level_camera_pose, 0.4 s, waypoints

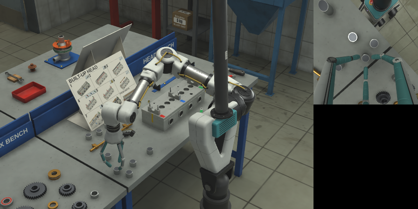R -205 1335 1556, 0 100 0, -40 0 -92, 43, tips 0 -28 200, 24 14 199, -24 14 199. Base. Camera 1388, -1 54 84, 100 2 0
R449834639500600500460500408043t500500500i500500500m500500500 B500500500

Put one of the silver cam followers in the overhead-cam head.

R449839639500600500460500408043
